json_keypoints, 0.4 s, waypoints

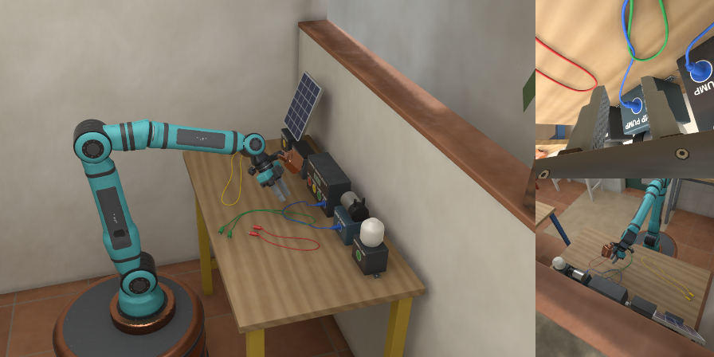R 610 -157 112, 39 -45 -80, 76 65 0, 31. Camera -124 -1748 1248, 33 79 -52, 92 -39 0
{"arm": {"points": [562.8, -102.9, 208.1, 590.1, -173.9, 111.8, 628.9, -140.4, 111.8]}}

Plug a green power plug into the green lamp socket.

{"arm": {"points": [508.6, -69.8, 192.2, 498.1, -151.3, 101.1, 548.5, -141.6, 101.0]}}
